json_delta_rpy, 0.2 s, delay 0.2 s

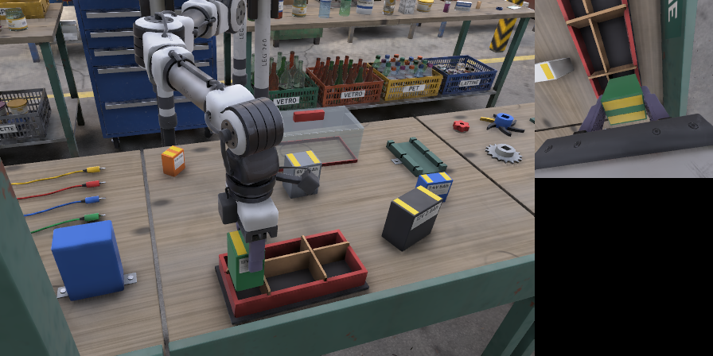R 901 -107 927, 0 0 -100, 100 2 0, 56. Base. Camera 1349 -242 1413, -76 27 -59, 30 95 4

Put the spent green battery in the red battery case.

{"arm": {"position": {"x": -0.5, "y": 3.8, "z": -14.5}, "rotation": {"roll": -0.5, "pitch": -0.4, "yaw": 0.1}, "grip": 0.42}}
